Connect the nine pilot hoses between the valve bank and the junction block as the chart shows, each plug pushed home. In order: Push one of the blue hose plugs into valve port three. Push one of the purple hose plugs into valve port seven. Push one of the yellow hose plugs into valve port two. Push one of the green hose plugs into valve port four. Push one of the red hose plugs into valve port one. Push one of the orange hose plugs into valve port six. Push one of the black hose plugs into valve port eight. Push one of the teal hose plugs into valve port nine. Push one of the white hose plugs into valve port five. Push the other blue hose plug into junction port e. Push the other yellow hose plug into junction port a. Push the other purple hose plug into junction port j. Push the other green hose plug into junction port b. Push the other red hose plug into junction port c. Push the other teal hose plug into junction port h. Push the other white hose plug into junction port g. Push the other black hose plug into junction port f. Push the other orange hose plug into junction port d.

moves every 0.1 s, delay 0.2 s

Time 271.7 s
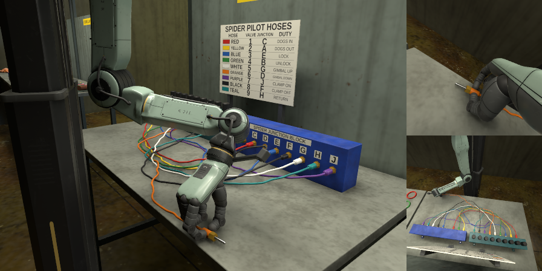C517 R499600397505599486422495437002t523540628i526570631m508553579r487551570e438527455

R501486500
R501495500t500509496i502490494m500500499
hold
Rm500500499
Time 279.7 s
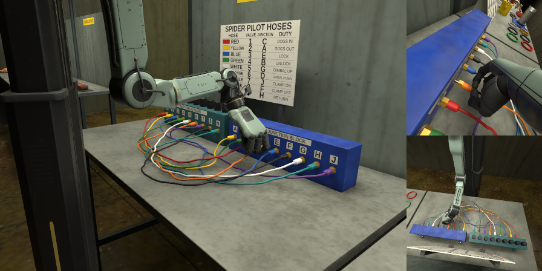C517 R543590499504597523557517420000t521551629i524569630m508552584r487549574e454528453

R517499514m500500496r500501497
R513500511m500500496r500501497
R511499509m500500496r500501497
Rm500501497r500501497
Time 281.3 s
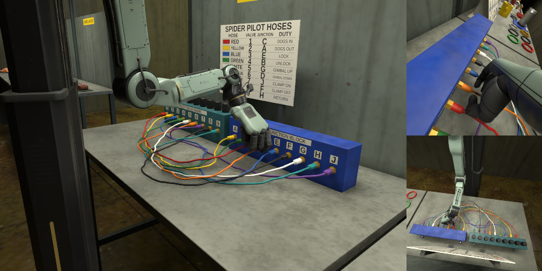C517 R544586500504597524558517420011t522535628i523578630m508552589r487548580e454528453

R483468496496493497500t500494501i499506500
R476463497494490497500t500491501i499509500
R473461499493488496500t500490502i499510501
R472463500493488496500t498490506i498510506
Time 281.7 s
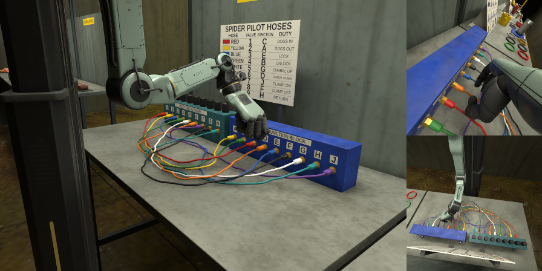C517 R537572499506598519566510426020t522529629i523584631m508552589r487548580e449528449

R476471500494490497500t497489511i497510511
R483480500496493498500t497489515i498510515
R492490500498496499500t499493512i499504511
R498497500t501497507
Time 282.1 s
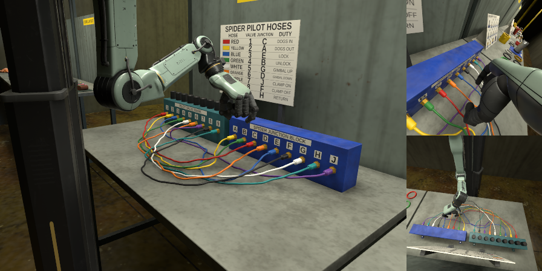C517 R527559499509599511577500436042t519515641i519599643m508552589r487548580e445527443

Rt502500502i500501502
hold
Rt500498500i500502501
hold
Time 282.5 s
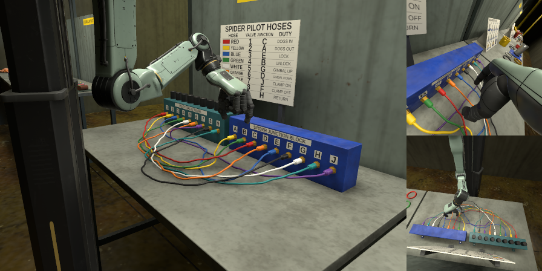C517 R526558499509599511578500437045t521512648i519601649m508552589r487548580e445527443

Rt498499500
Rt499500500
hold
hold
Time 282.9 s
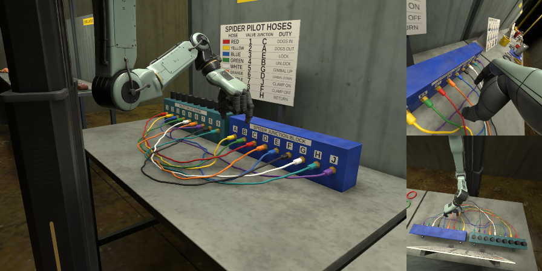C517 R526558499509599511578500437047t519511648i519602650m508552589r487548580e445527443

hold
hold
hold
hold
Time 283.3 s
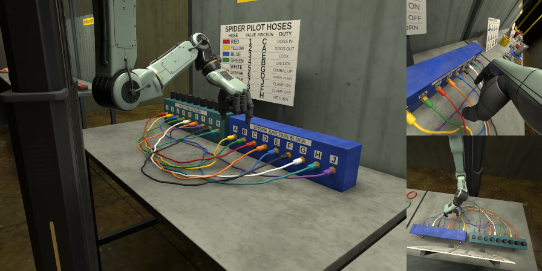C517 R526558499509599511578500437047t519511648i519602650m508552589r487548580e445527443

done
